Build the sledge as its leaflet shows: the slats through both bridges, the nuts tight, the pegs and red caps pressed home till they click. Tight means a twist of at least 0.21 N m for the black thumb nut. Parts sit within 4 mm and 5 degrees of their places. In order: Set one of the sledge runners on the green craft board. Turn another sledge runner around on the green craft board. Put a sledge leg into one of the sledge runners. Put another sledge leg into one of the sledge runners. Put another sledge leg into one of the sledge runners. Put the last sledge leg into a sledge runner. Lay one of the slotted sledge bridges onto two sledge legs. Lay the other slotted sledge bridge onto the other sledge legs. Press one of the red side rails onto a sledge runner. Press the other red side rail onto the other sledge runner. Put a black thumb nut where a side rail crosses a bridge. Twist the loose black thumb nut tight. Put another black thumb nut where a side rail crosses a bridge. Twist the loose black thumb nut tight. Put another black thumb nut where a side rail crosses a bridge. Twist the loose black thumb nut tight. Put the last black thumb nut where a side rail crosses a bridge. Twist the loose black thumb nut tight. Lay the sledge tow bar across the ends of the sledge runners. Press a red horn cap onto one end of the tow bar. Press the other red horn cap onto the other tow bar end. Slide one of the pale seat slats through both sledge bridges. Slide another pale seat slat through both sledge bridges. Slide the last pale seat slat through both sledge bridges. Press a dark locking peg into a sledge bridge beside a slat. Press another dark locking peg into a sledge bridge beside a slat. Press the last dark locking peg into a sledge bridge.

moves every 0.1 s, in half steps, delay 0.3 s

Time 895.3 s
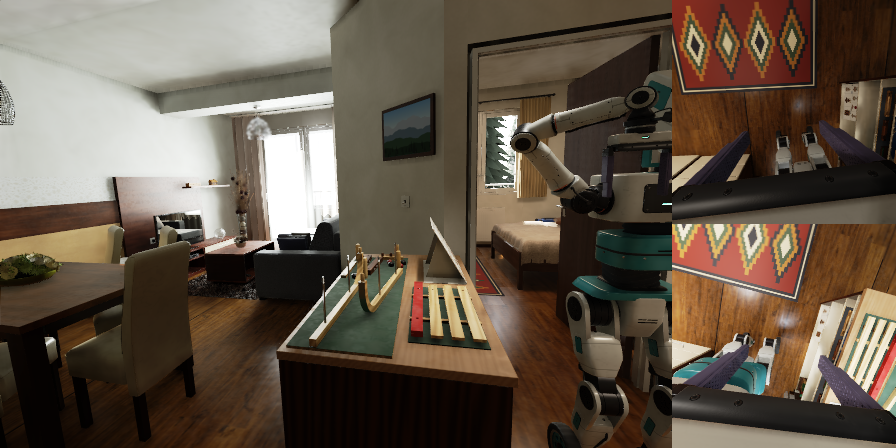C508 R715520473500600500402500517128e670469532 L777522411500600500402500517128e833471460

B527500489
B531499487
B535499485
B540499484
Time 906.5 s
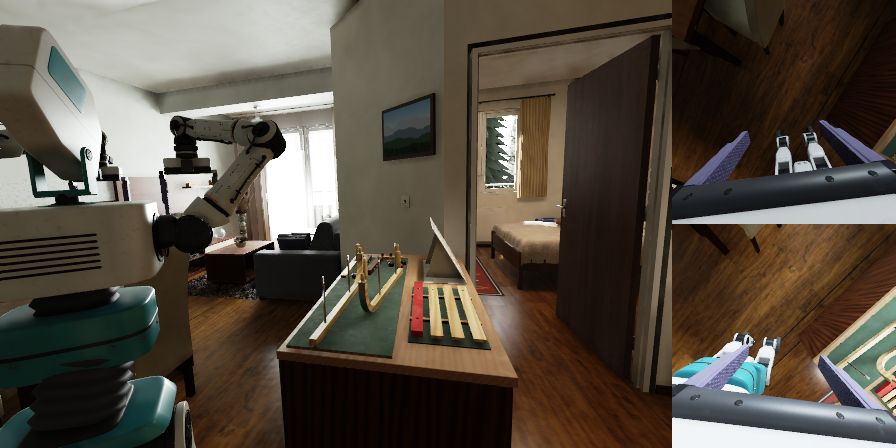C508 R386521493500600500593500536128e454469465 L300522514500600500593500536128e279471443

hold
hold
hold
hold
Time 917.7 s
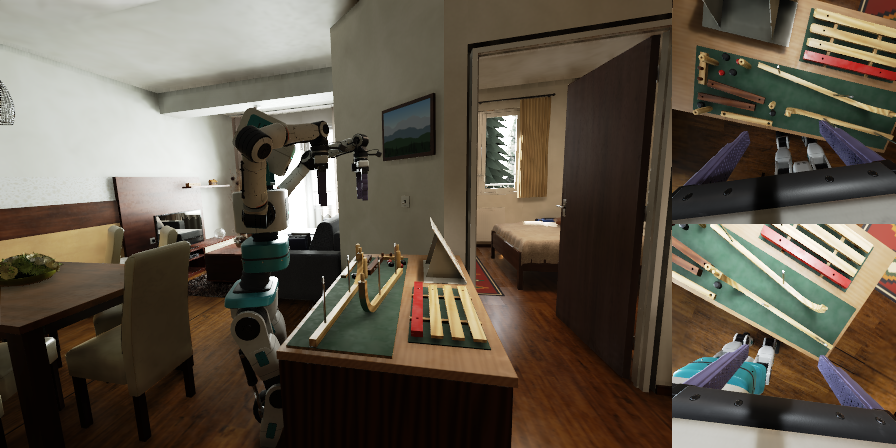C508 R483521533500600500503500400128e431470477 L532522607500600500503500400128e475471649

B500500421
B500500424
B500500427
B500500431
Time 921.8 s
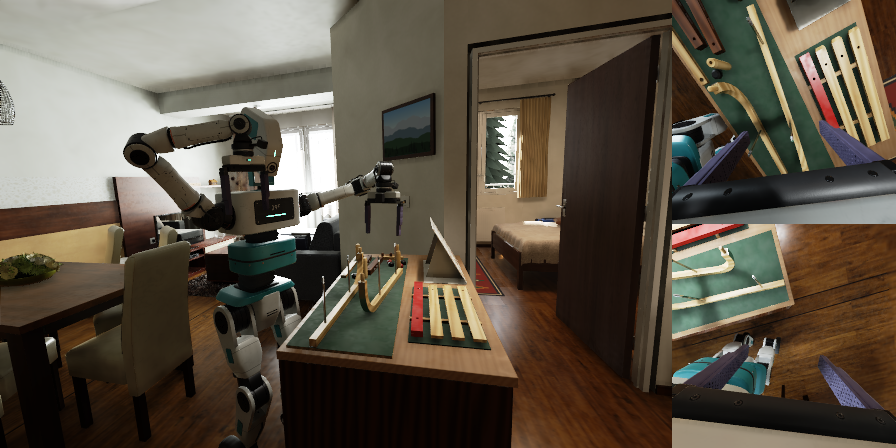C508 R428521498500600500436500423128e355469488 L547557568495600494585501447128e530508642

Le499500502
L500500500500500500500
hold
hold
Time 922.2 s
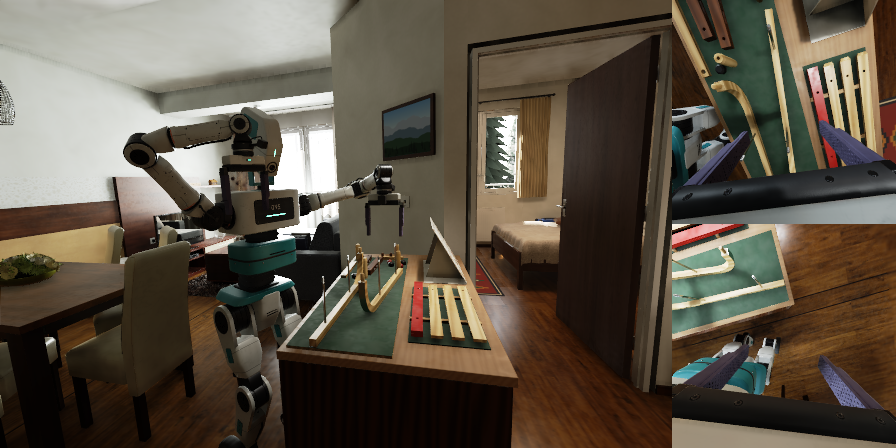C508 R428521498500600500436500423128e355469488 L549559573497600494591500459128e530511647

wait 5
R502496486501504496500 L500522500
R505490470504510493500 L500546500497500501500
R509484452506518487500 L500568500
R509480438507524483500 L500584500497500501471
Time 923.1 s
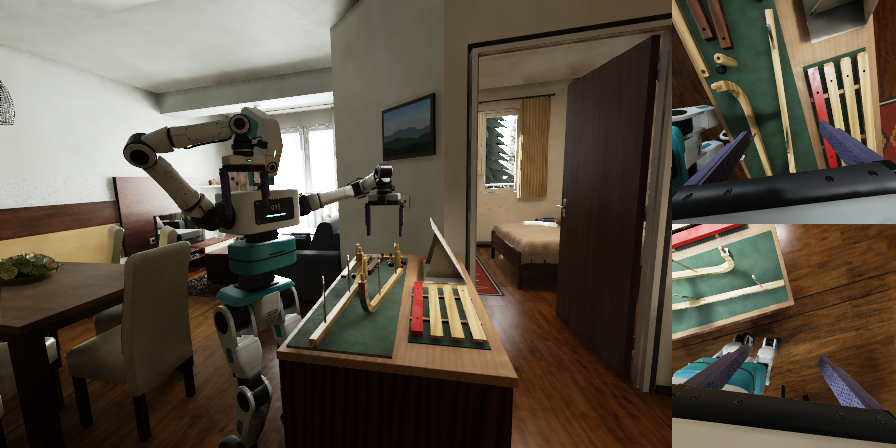C508 R428521498500600500436500423128e355469488 L549559573497600494591500459128e530511647

R506478428510526482500 L500592500496500501500
R503480423510526482500 L500594500495500503460
R498486422507528483500 L500594500495500503460
R492490420507528485500 L500592500496500501460e500526506
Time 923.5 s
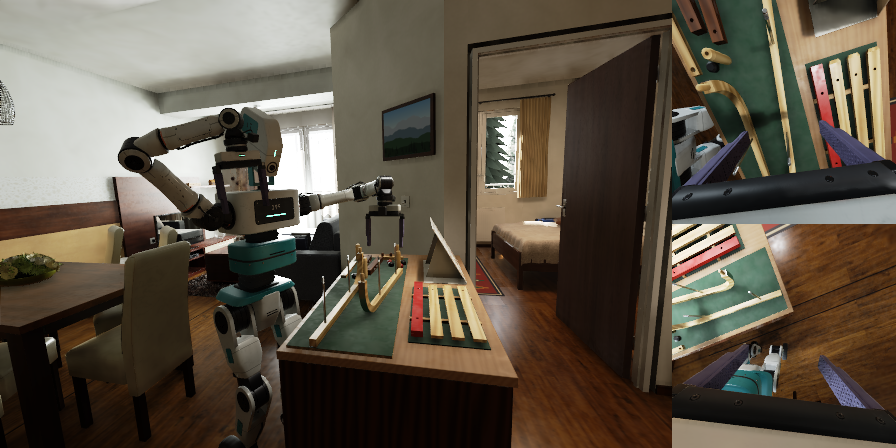C508 R430517488509599504428510432128e352474485 L549573573497600492591500459128e530517649

R488492420509526486500 L500590500497500501460e499524502
R483496421508526488500 L500584500497500501460e502524501
R479502422507528490500 L500564500497500501478e499520502
R476506425507526490500 L500538500
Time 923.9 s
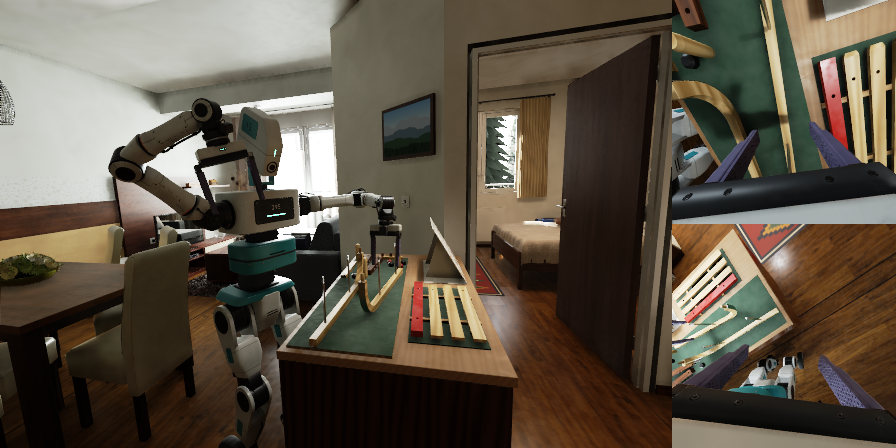C508 R429514471523597508417524449128e347480481 L549594573495599489591500459085e530524652

R473510428507526490500 L500520500498500499500
R472512430507524492500 L500508500
R476512444506520494500 L500502500
R483508461503514497500
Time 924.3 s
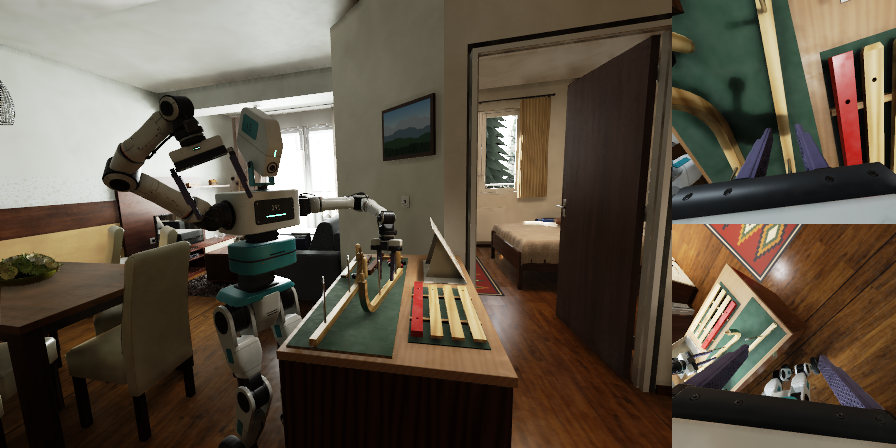C508 R425514453534594509412535469128e344487478 L549609573494599488591501459042e530528651

R492504480501508498500
hold
hold
hold
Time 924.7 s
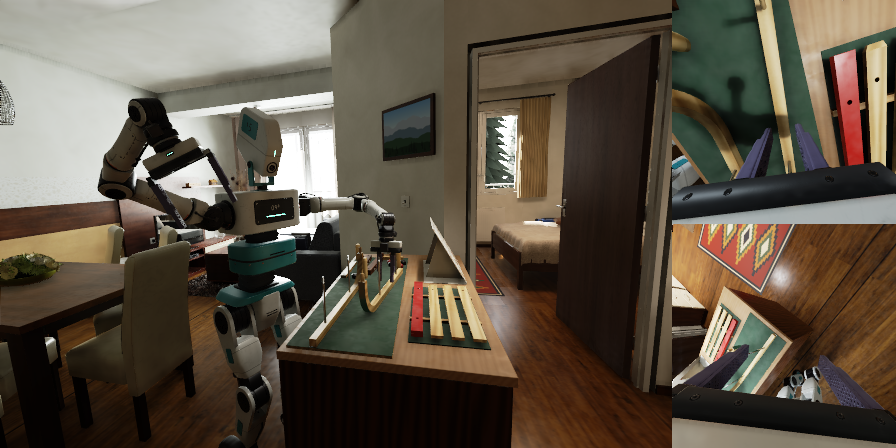C508 R420516441540591509410541485128e342492476 L549610573494599487591500459042e530528652

hold
L500520500
L499540502
R500500500 L499548504
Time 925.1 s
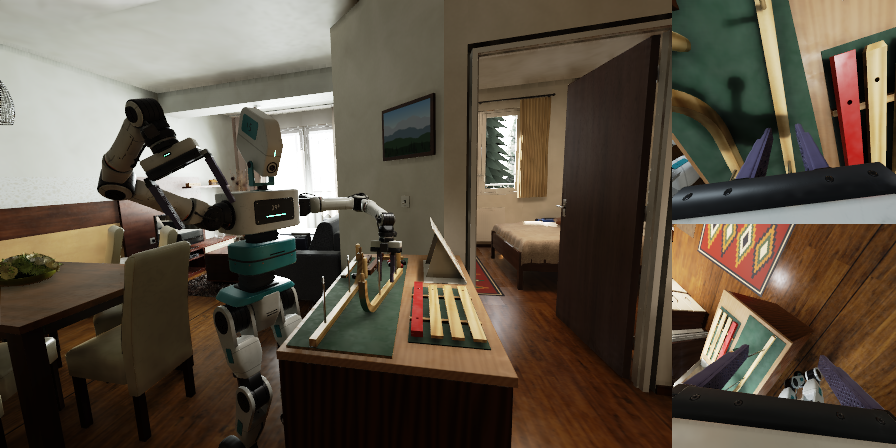C508 R419517440541591508410542486128e341493476 L549610573494599487591500459042e530528652

L499542502
L500526500
hold
hold
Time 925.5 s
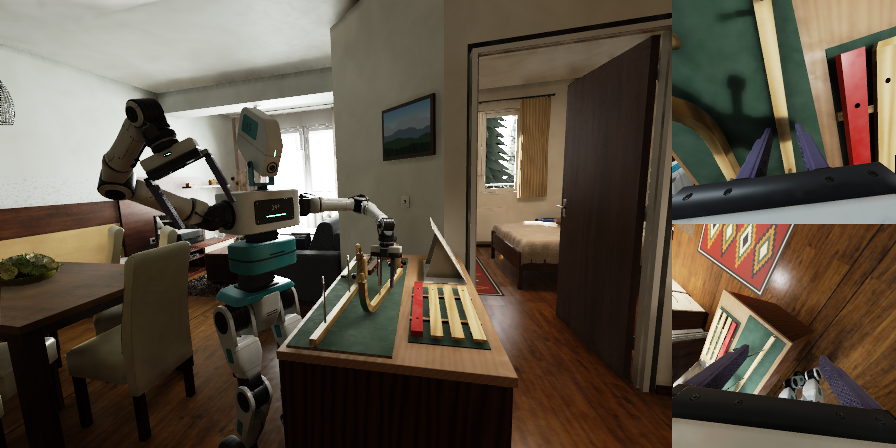C508 R419516440541591508410541486128e341493476 L549618573494599488591500459042e530532650

L500500500498500499460
L500500500498500499460
L500500500500500500460
hold
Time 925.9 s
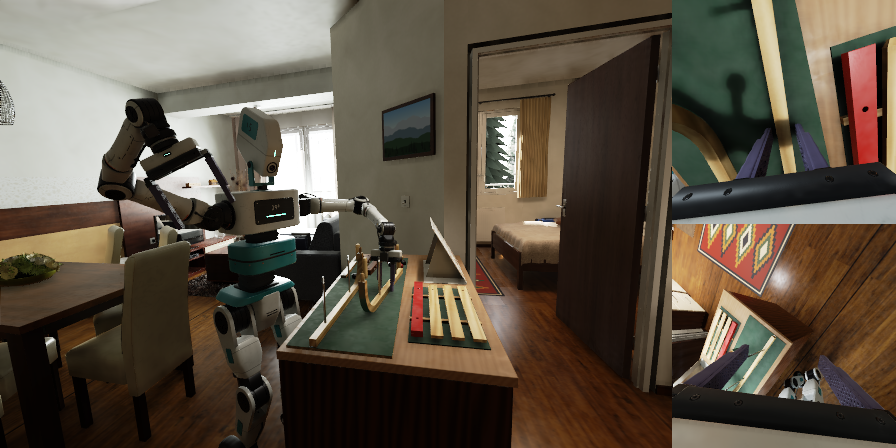C508 R419516440541591508410541486128e341493476 L549620573494599488591500459042e531532650

L500500500500500500460
hold
hold
hold
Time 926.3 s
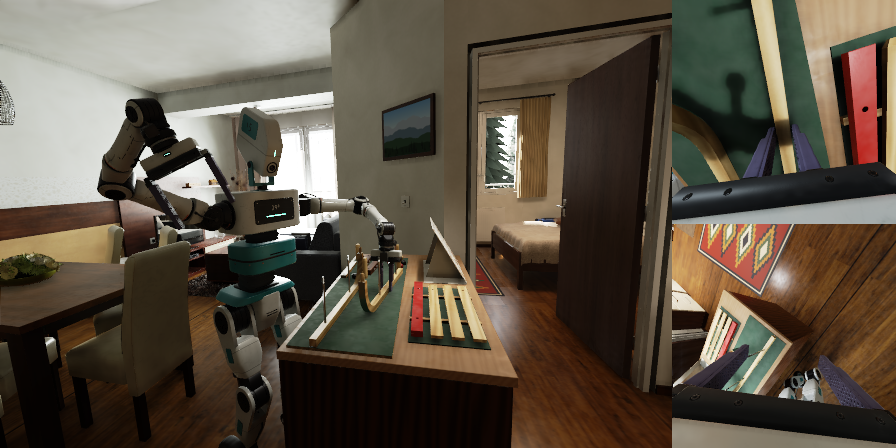C508 R419516440541591508410541486128e341493476 L549620573494599487591500459024e530532651

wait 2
L498484487500498500500
L495472471
L491472443498496499500
L486480426497494501500
L486488414497494501500
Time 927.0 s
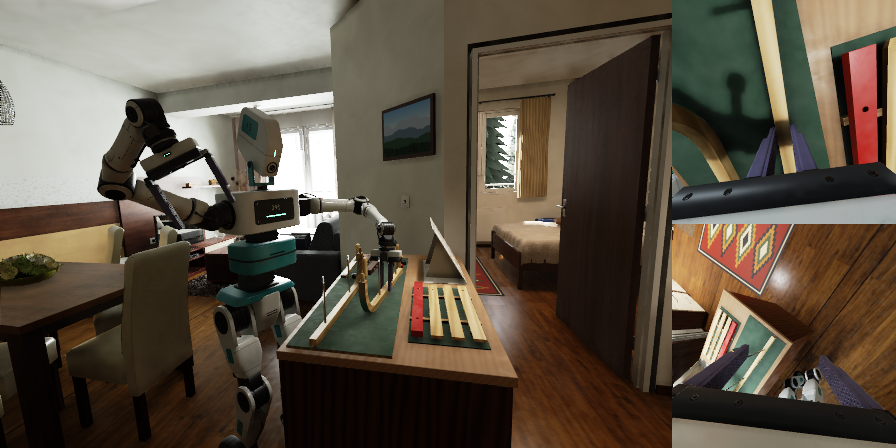C508 R419516440541591508410541486128e341493476 L548620572494599488592500460024e531532650

L485492409496494499500e510500423
L483496408496492499500e506500416
L483494408496492501500e502498416
L484494411496494501500e496504419
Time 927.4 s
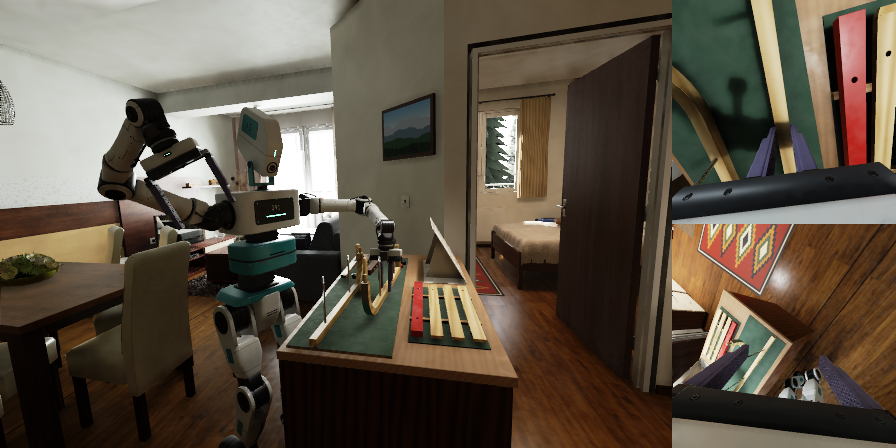C508 R419516440541591508410541486128e341493476 L545616555495599488594501465024e534532633

L486494418498494499500
L488496439498496499500
L491496462496498499500
L498496480
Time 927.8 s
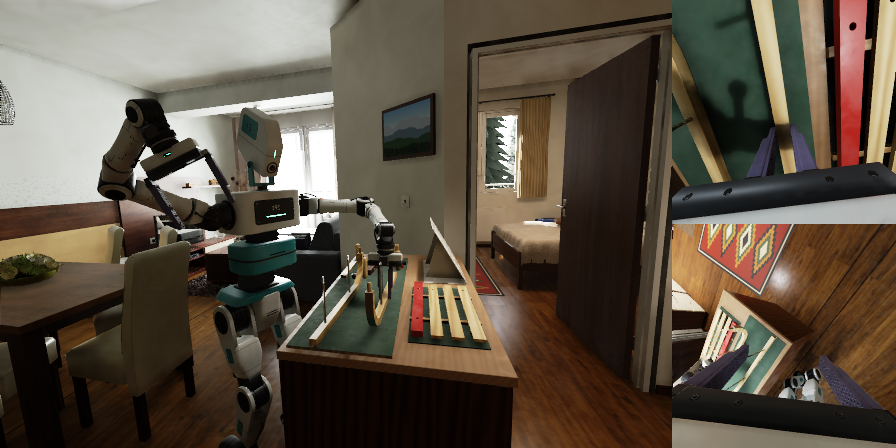C508 R419517440541591508410541486128e341493476 L542615537496599487595500470024e533532618

L499496491497498501500
hold
hold
L500496500
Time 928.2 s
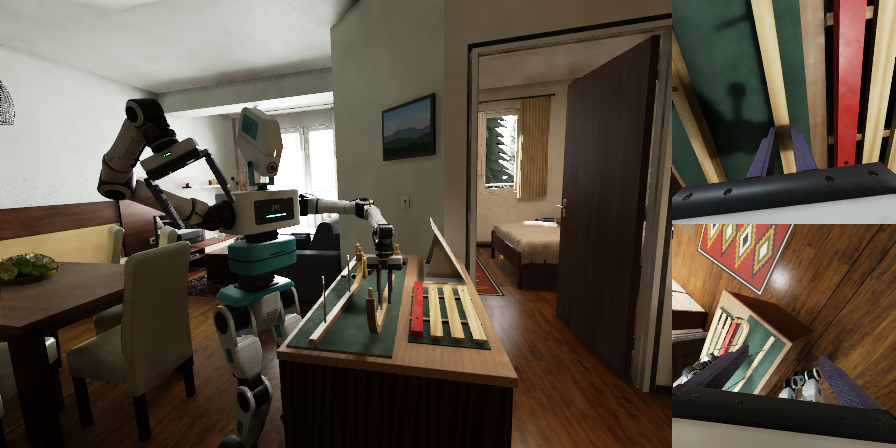C508 R419516440541591508410541486128e341493476 L541615527497599486596500473024e532533609

hold
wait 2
L500508500
L500518500
L499520502
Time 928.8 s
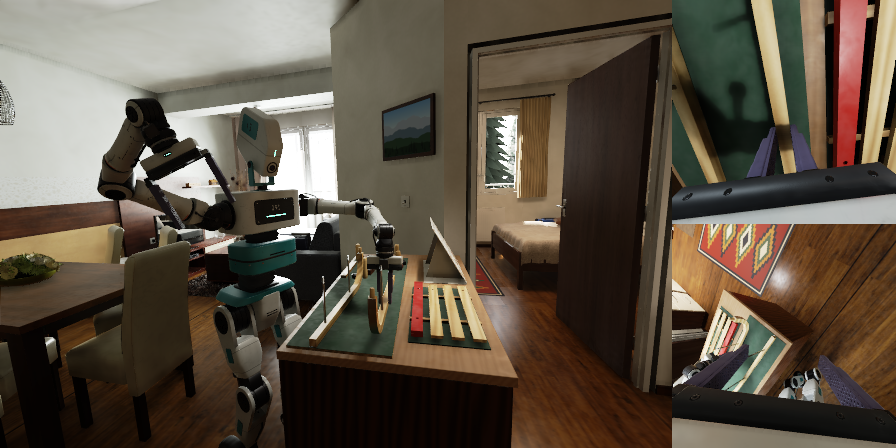C508 R419517440541591508410541486128e341493476 L541615527496599486596500473024e532533609

L500514500
L500506500
hold
hold
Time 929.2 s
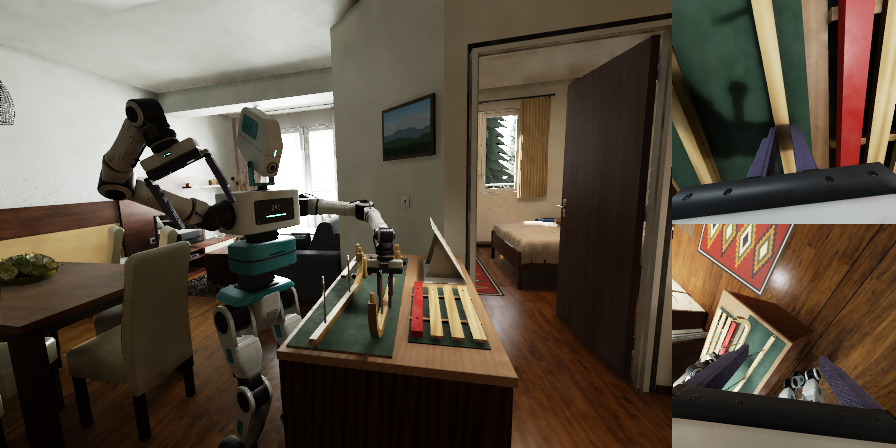C508 R419517440541591508410541486128e341493476 L541619527496599486596500473024e531535609

L500500500500500500516
hold
hold
hold
hold
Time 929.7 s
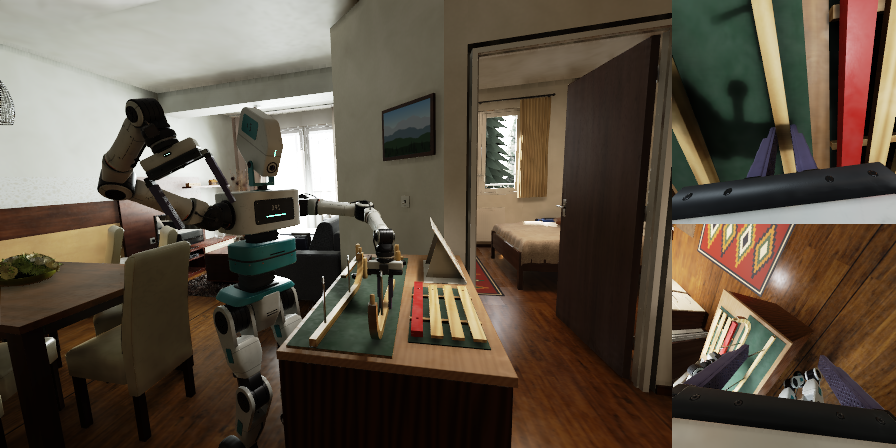C508 R419516440541591508410541486128e341493476 L541620527496599486596500473024e531535609

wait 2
L497478501
L493456502501500498500
L479454506505500497500
L462466515509502499500
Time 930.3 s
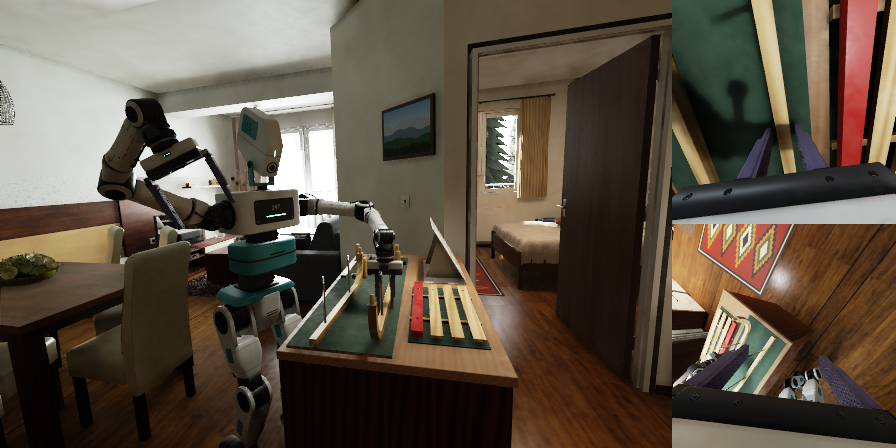C508 R419517440541591508410541486128e341493476 L541620527496599486596500473040e531535609

L438480522513504498500
L421490531516504497500
L410496532518504495500
L410498532520504496503
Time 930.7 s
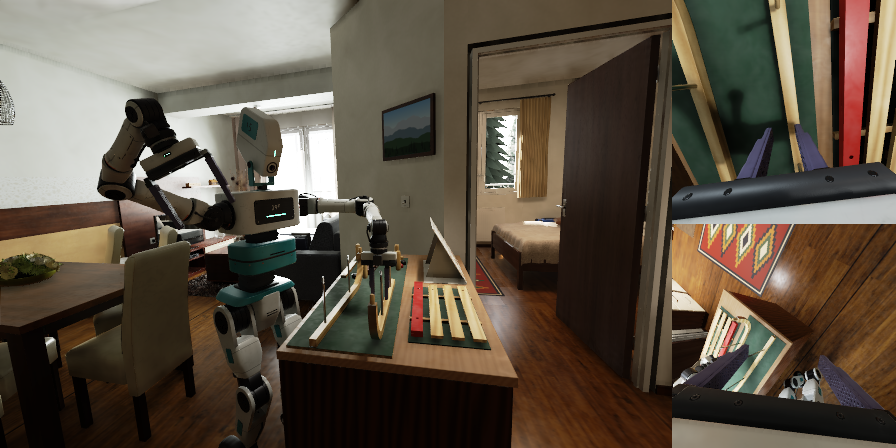C508 R419517440541591508410542486128e341493476 L534611529498600490596499472040e532530610

L412498533520504496500e489484463
L419498531518502495500
L438498524514502496500
L460500514509502499500
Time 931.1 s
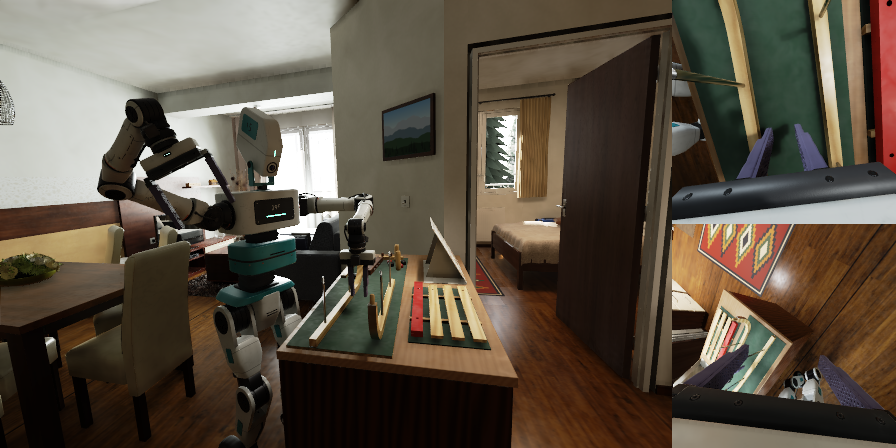C508 R419516440541591508410541486128e341493476 L515610537502600504595500470040e531527606

L477500507
L489500503
hold
hold
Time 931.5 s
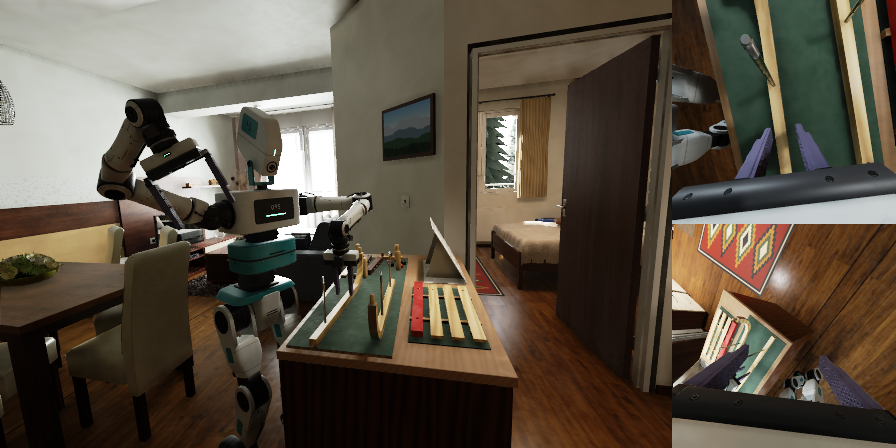C508 R419517440541591508410541486128e341493476 L503610541505599513595499468043e529525600

L500500500
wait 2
L496520499
L495540496503502499500
L495550496
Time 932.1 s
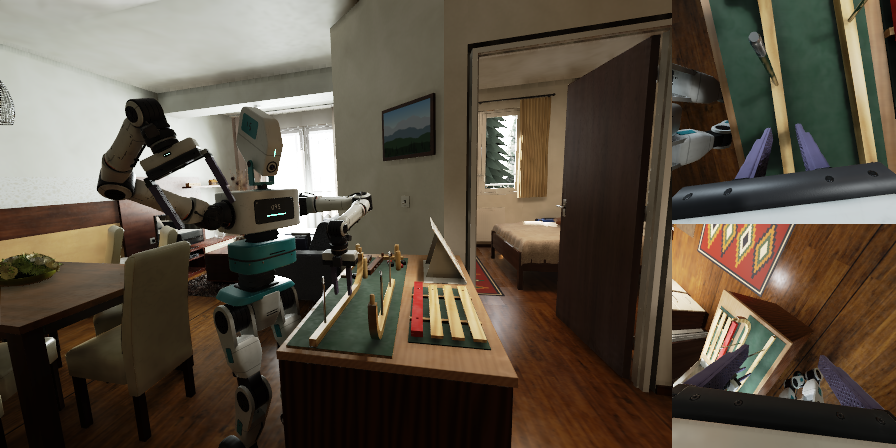C508 R419516440541591508410542486128e341493476 L502610541504599513595500468043e529525599

L499546497
L500528500
hold
hold
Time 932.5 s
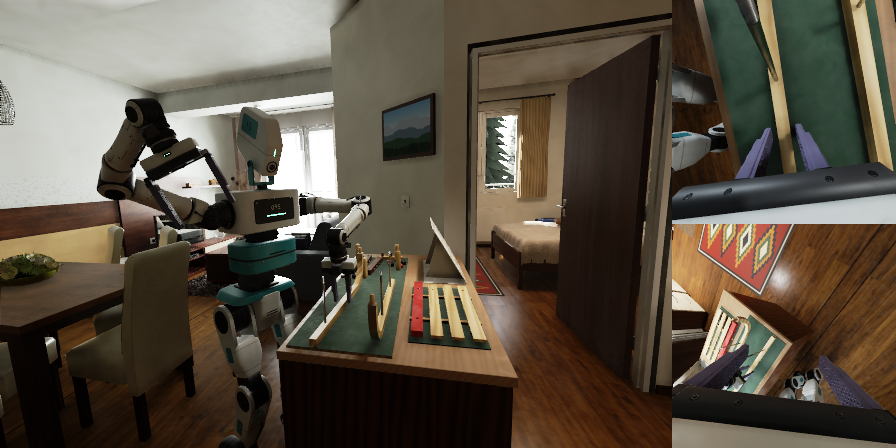C508 R419517440541591508410541486128e341493476 L501619541505599514595500467043e528530596

L500500500498500499460
L500500500498500499460
L500500500500500500460
L500500500500500500465
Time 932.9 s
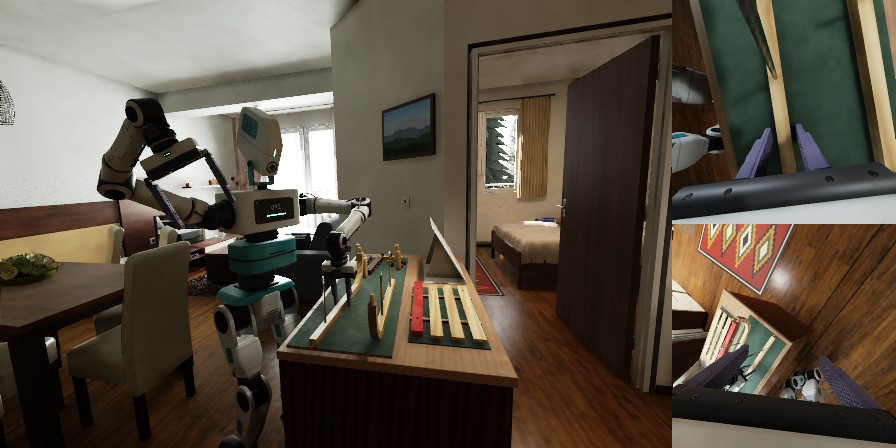C508 R419516440541591508410541486128e341493476 L501620541505599514594500467043e528531596

L500500500
hold
hold
hold
hold
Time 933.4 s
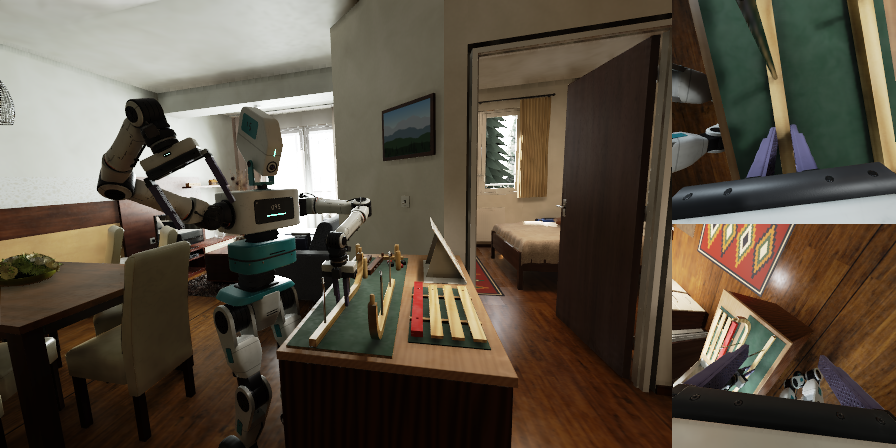C508 R419516440541591508410541486128e341493476 L501620541505599513595499467024e528531597

hold
L500472500
L503440499
L510410495500502500500
L517394493502506501500
L531390489502508501500
L540394486500510500500
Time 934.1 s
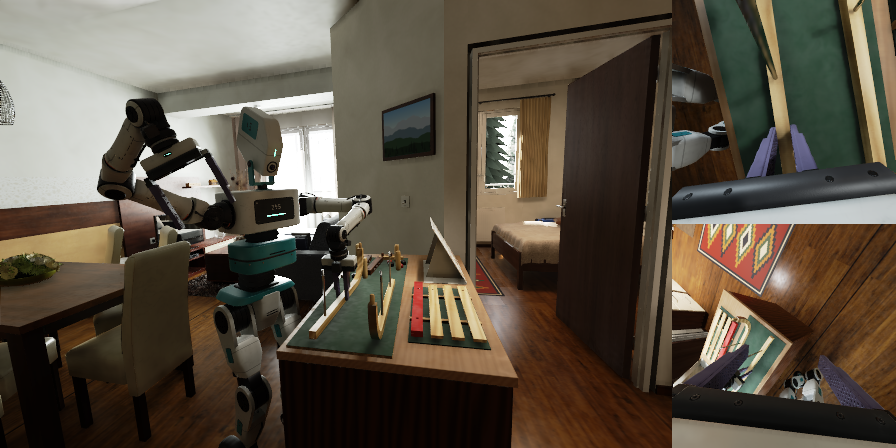C508 R419516440541591508410541486128e341493476 L502609540505599513594500467024e529525599

L547400484500514500500e495448509
L552404481501516498500
L557410478501516498500
L560422477501518498500
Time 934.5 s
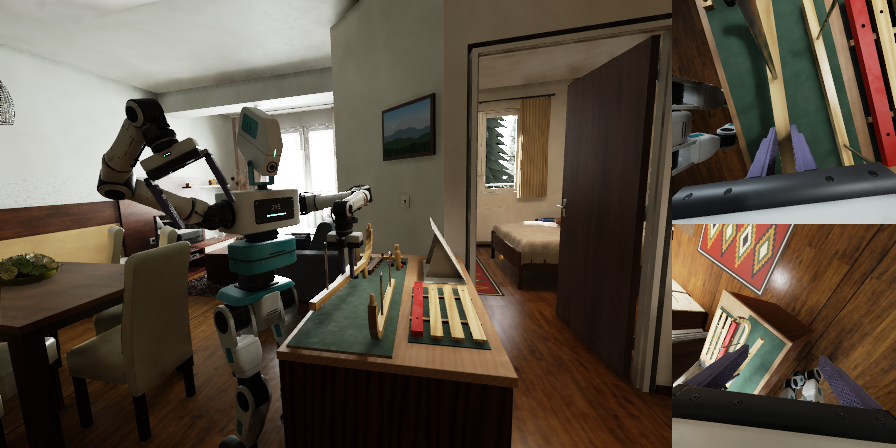C508 R419517440541591508410541486128e341493476 L510586537505599513591501458024e528514601

L564450476501524498500
L571476474499530497500
L571492474499532497500
L567498475499534497500
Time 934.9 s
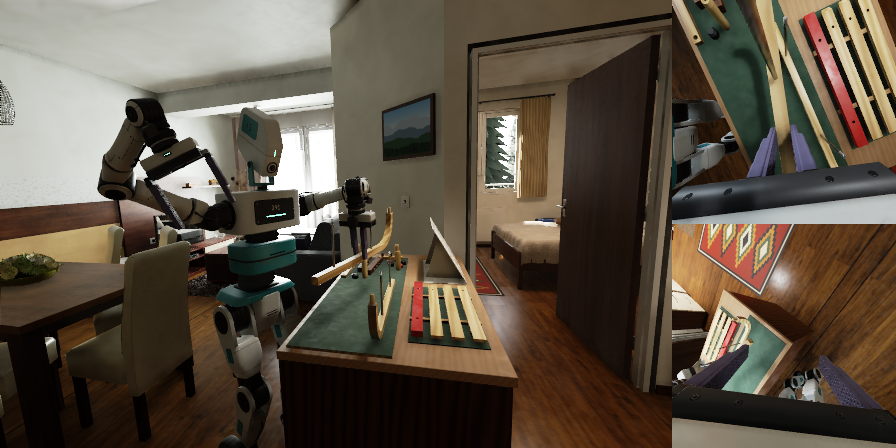C508 R419516440541591508410541486128e341493476 L522571533507599512584501446024e527508600

L555500478501536498500
L545498483501536498500
L534498486499536496500
L525498489499536496500
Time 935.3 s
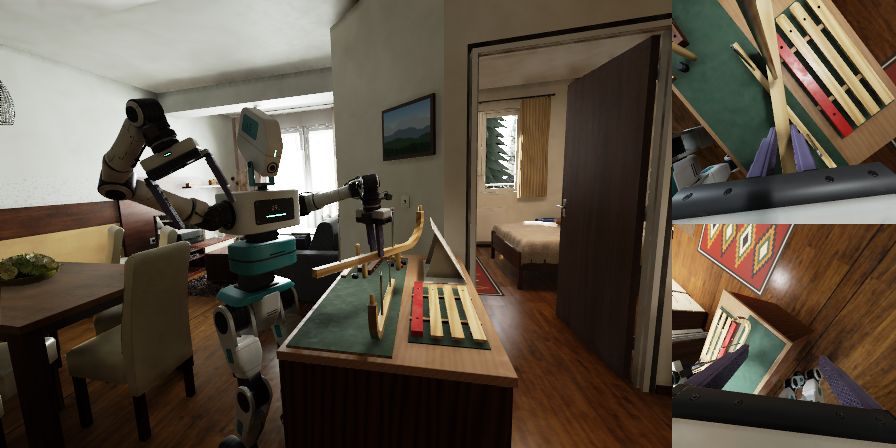C508 R419516440541591508410541486128e341493476 L537570528510599509566500425024e526509597

L514498494501536498500
L508496496500534500500
L503496499499534497500
L501496498499534497500
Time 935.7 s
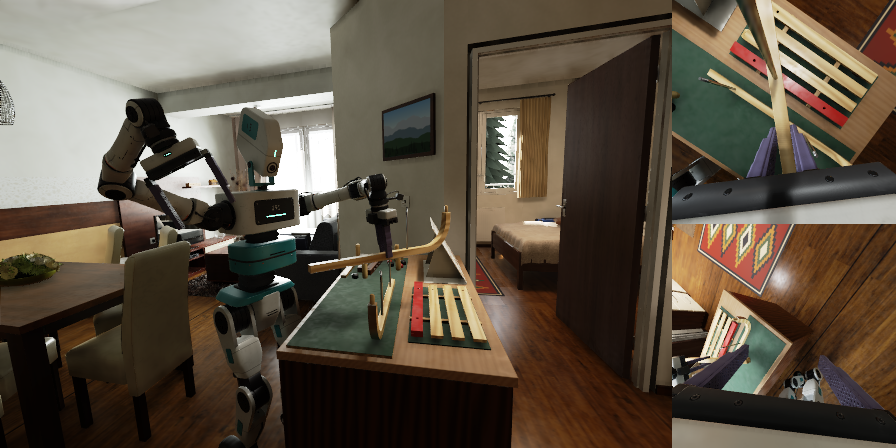C508 R419516440541591508410541486128e341493476 L543570525513599506542500409024e525510595

L499496497501536498500
L498498499501536498500
L500498500501534498500
L500496500500534500500
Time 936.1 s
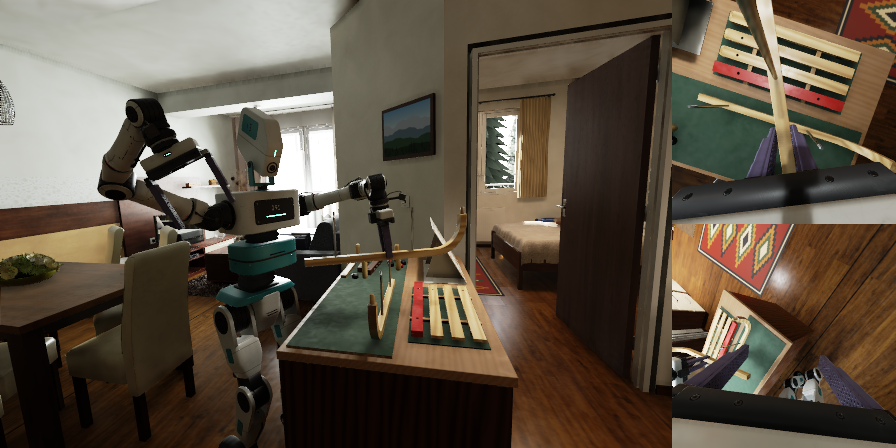C508 R419516440541591508410541486128e341493476 L544570524514599501515499401024e526510598

L501496498500536500500
L499496497501536498500
L499496497499534497500
L498496499499534497500
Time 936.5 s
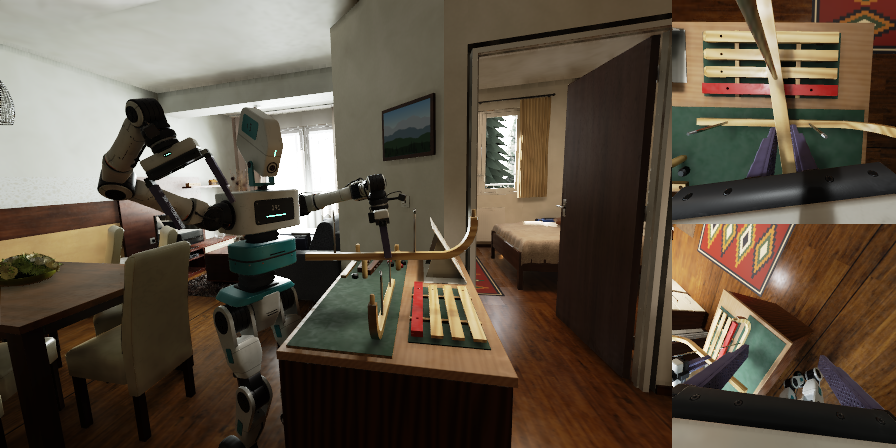C508 R419516440541591508410541486128e341493476 L544570524513599497482500402024e528511600

L500496500500536500500
L499496497500534500500
L501496498499518497500
L500496500499504497500
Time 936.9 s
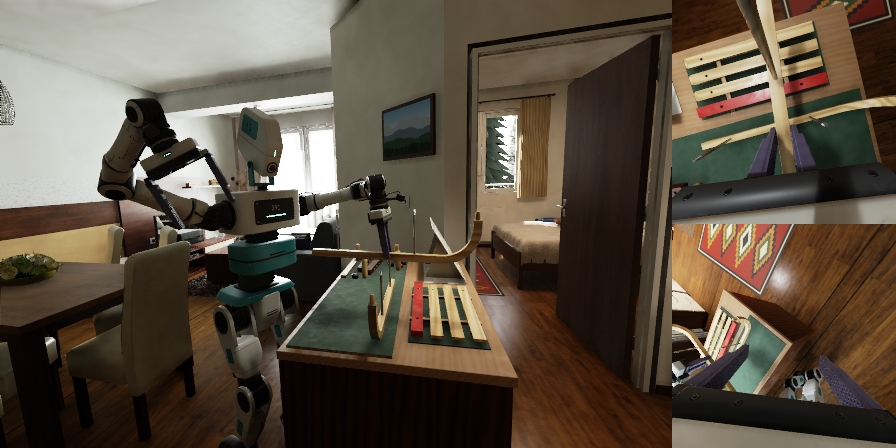C508 R419516440541591508410541486128e341493476 L544570524513599494458500409024e528512602

hold
hold
L498496499498518499500
L498496499498534499500
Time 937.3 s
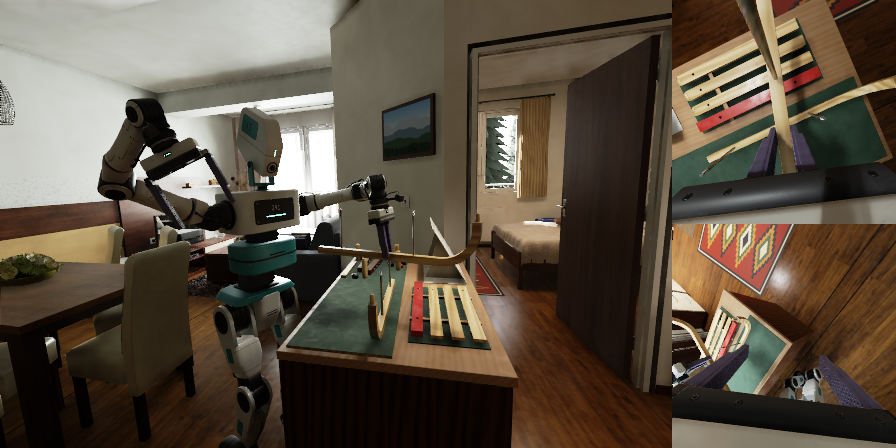C508 R419516440541591508410541486128e341493476 L544570524512599492447500415024e529512603

L498496499501538498500
L499496497501536498500e501496504
L499496497498534499500
L496496501498534499500
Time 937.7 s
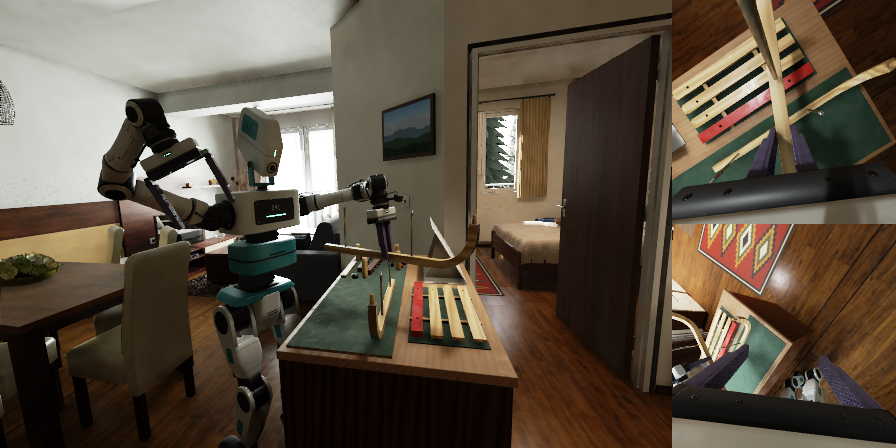C508 R419516440541591508410541486128e341493476 L544570524510599490433499426024e529513605

L488496505498536499500
L479496506500536500500
L465496510500534500500
L451496514499534497500
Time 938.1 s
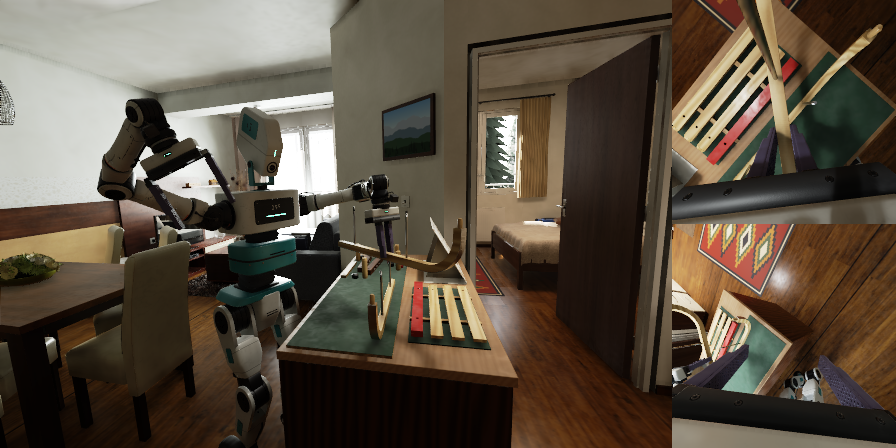C508 R419517440541591508410541486128e341493476 L543570523507599487414500448024e530513606

L436498522498536499500
L424502526500536500500
L418524526502532501500
L414544527501530503500e505516516
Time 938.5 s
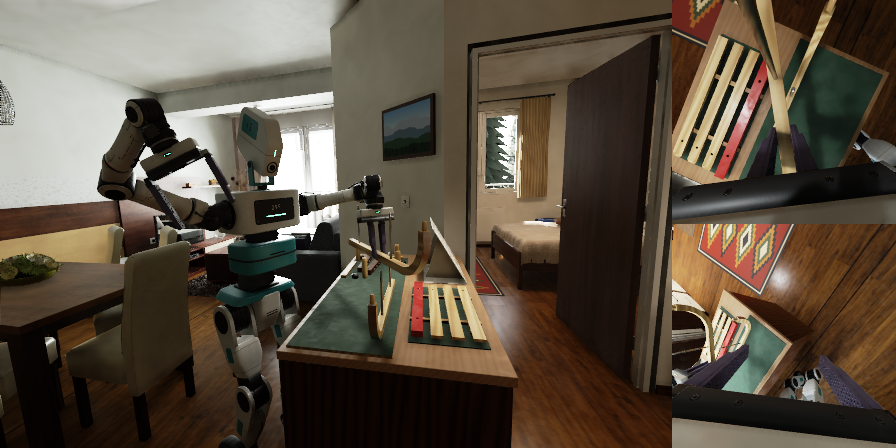C508 R419517440541591508410541486128e341493476 L534570526504599485403500475024e531514610

L413558529499526502500e505520516
L413560529500524500500e504524508
L415562530502522501500e503528499
L416566528501520503500e501528492
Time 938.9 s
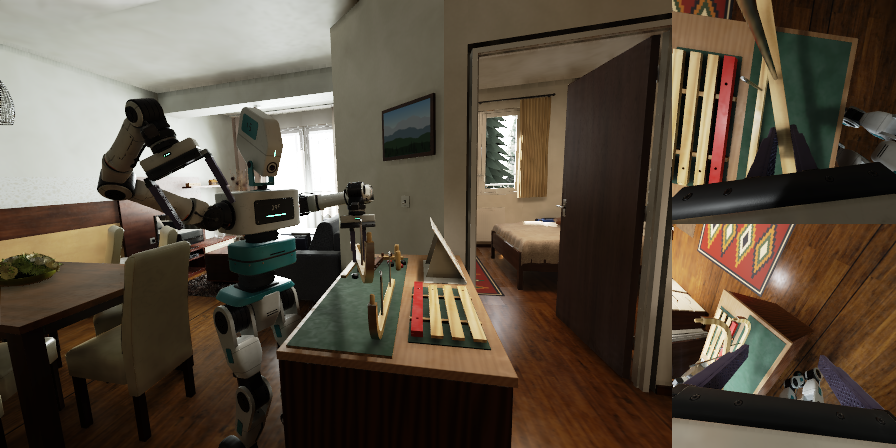C508 R419517440541591508410541486128e341493476 L513579533500599485400500502024e533517616

L418568526499518502500
L423572526499516502500
L434580523501514503500
L446580516502510501500
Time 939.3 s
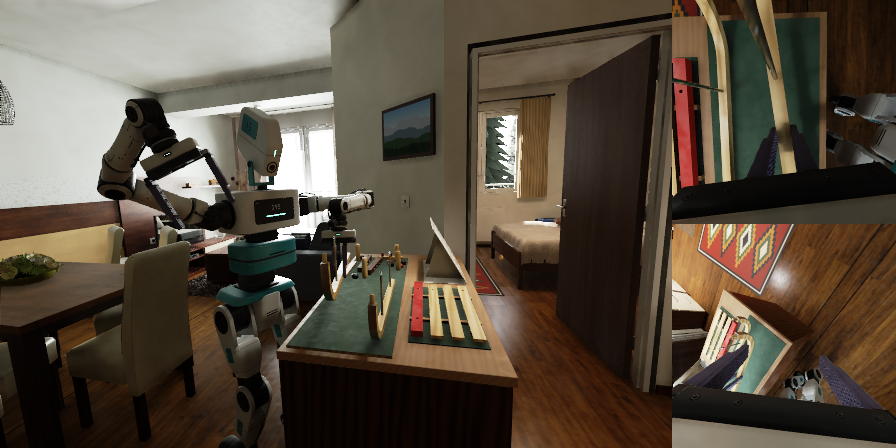C508 R419516440541591508410541486128e341493476 L497592538498599486401500516024e533522615

L467564511500506500500
L486544506
L495524503
L498510499
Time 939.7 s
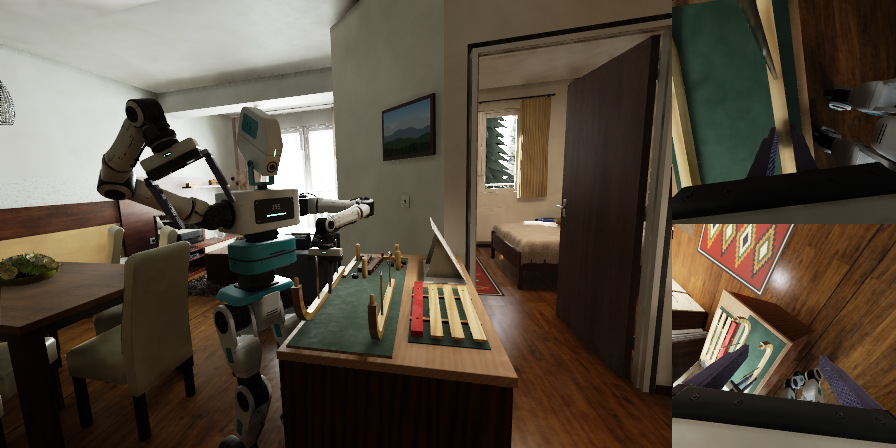C508 R419517440541591508410541486128e341493476 L484610542496599487403500525024e532532611

hold
L500498500498502499500
hold
hold
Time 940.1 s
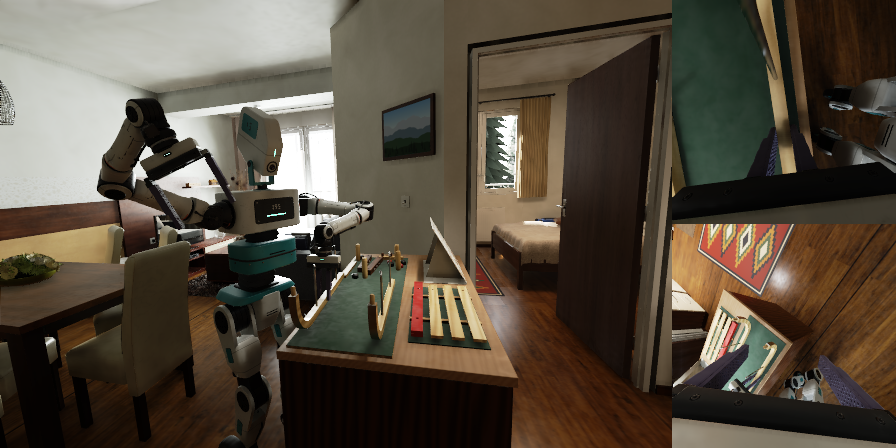C508 R419517440541591508410541486128e341492476 L483616543496599487403500525024e532536610

L500496500499500502500
hold
L500496500
hold
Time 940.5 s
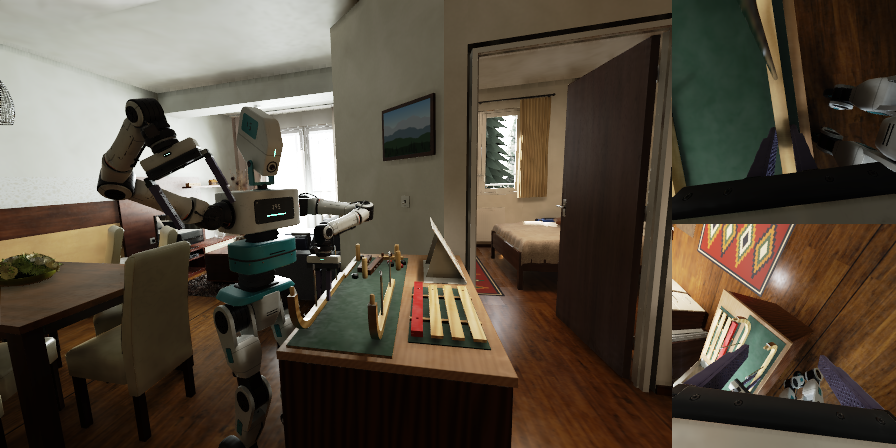C508 R419516440541591508410541486128e341493476 L482616543496599486404500526024e532536610

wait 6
L501510503498502499500
L501522504
L501522503
L500514500497500501500
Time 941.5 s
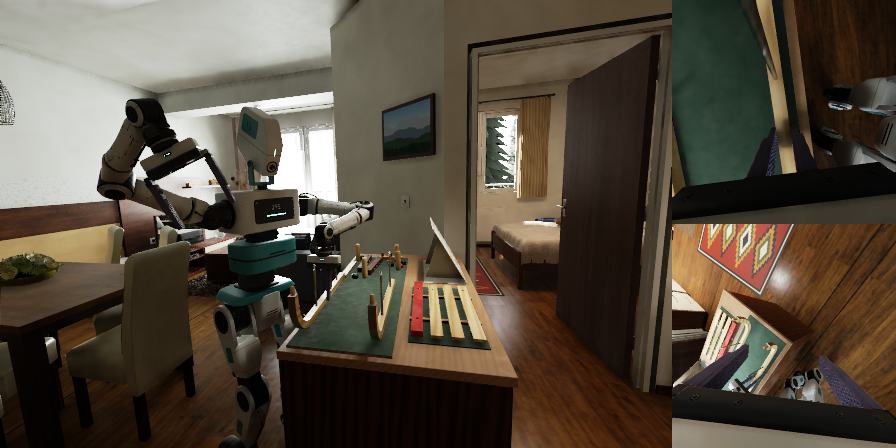C508 R419517440541591508410541486128e341493476 L483616543496599487404499526024e532536610

hold
L499500502
hold
hold
